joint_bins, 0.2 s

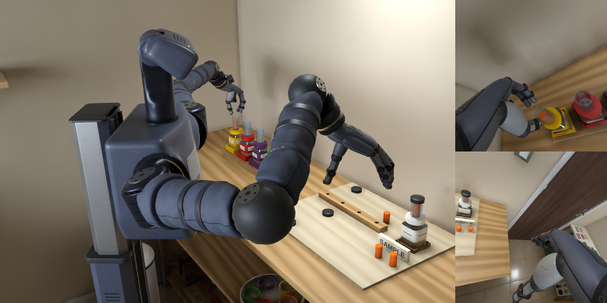R joints 110 45 -76 116 -100 97 -111, 486 -148 389, 0 0 -100, 100 0 0, 96, tips 15 -12 123, 21 106 124, 4 106 125, -13 107 122, -28 104 102. L joints 91 110 -88 39 106 -59 -32, 149 904 203, 0 0 -100, -72 -69 0, 29, tips 15 -25 125, 24 -68 125, 6 -68 125, -10 -41 60, -22 -40 54. Torso joints 671. Base. Camera 323 -1098 857, -10 92 -39, 99 9 -5

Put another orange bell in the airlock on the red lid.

128 128 128 128 128 128 128 255 128 128 128 128 128 128 128 128 128 128 128 128 128 128 128 108 138 148 160 112 128 165 84 128 128 128 128 128 128 128 128 128 128 129 129 128 128 129 128 128 128 128
